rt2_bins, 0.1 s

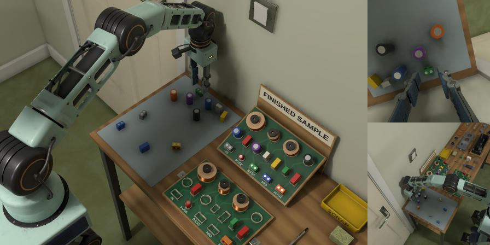R 682 137 56, 0 0 -100, 6 100 0, 40. Base. Camera -57 -614 1131, 42 48 -77, 74 -67 -1

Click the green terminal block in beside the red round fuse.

0 128 128 123 128 128 128 181 128 128 128
